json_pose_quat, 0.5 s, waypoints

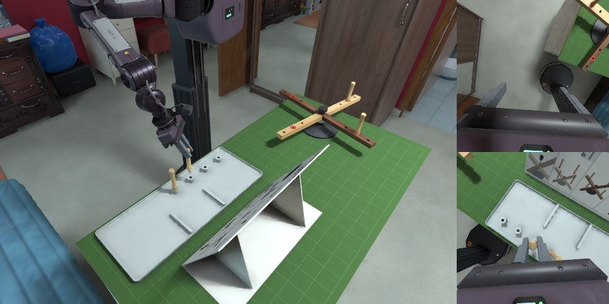R 255 -523 142, 39 17 -91, 42 -91 0, 16. L 337 404 361, 0 0 -100, 0 -100 0, 110. Base. Camera 711 -1063 761, -37 65 -67, 87 49 0
{"right": {"position": [0.255, -0.523, 0.142], "rotation": [0.045, -0.954, -0.208, -0.213], "gripper": 0.016}, "left": {"position": [0.337, 0.404, 0.361], "rotation": [0.001, 1.000, -0.001, -0.001], "gripper": 0.110}, "base": [0.000, 0.000, 0.000]}

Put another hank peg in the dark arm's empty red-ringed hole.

{"right": {"position": [0.350, -0.367, 0.157], "rotation": [0.058, -0.946, -0.248, -0.202], "gripper": 0.000}, "left": {"position": [0.338, 0.404, 0.361]}}
